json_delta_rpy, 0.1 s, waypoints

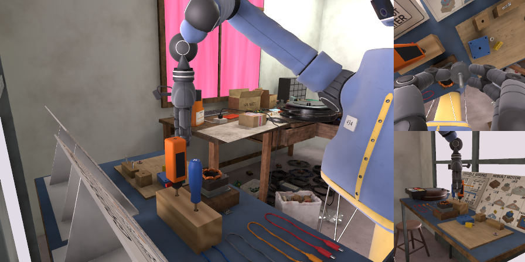R 678 -38 181, 1 -4 -100, 3 -100 4, 34, tips 0 -28 158, 15 28 160, -15 28 160. Base. Camera 686 665 401, -6 -96 -26, -100 7 0

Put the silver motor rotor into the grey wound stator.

{"arm": {"position": {"x": -45.3, "y": 22.9, "z": -6.1}, "rotation": {"roll": 0.0, "pitch": -0.3, "yaw": 0.6}, "grip": 0.12, "thumb": {"thumb_x": 0.0, "thumb_y": 11.1, "thumb_z": -4.5}, "index": {"index_x": 0.0, "index_y": -9.5, "index_z": -3.6}, "middle": {"middle_x": 0.0, "middle_y": -9.9, "middle_z": -4.0}}, "base": {"forward": -0.1, "left": 0.0, "turn_left": 0.0}}
